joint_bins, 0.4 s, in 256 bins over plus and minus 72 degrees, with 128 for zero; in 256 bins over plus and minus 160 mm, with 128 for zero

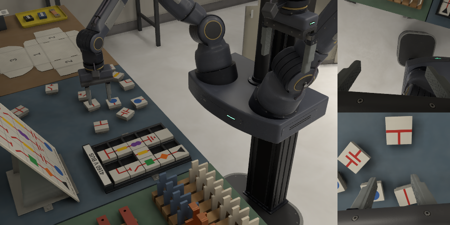R joints 17 37 17 92 -36 57 -54, 504 -270 78, 0 1 -100, 95 -32 0, 57. L joints -16 -14 -8 91 -23 105 3, 281 321 395, 0 0 -100, 0 -100 0, 110. Torso joints 586. Base. Camera 1010 849 850, -48 -66 -57, -80 60 -4

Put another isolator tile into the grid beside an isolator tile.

148 126 125 119 133 128 106 132 128 128 128 128 128 128 128 255 128 128 128 128
